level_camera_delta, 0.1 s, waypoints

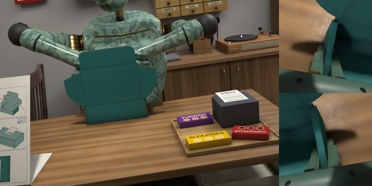R -253 433 1316, 1 87 -49, -100 0 -2, 10. L -33 426 1314, 1 85 -52, -100 0 -3, 9. Base. Camera 1300, -4 28 96, 99 13 0

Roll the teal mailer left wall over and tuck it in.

R498508498496500501498 L500514498501501499497 B500500500
